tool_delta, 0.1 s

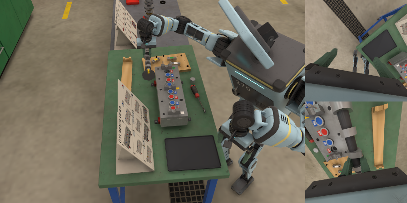R -69 991 1329, 0 100 4, -100 0 -6, 22. L 272 890 584, 0 100 0, -63 0 78, 110. Base. Camera 1229, -3 72 69, 100 4 0

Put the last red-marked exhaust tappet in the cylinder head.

R472540507499499501478 L500499500 B500500500
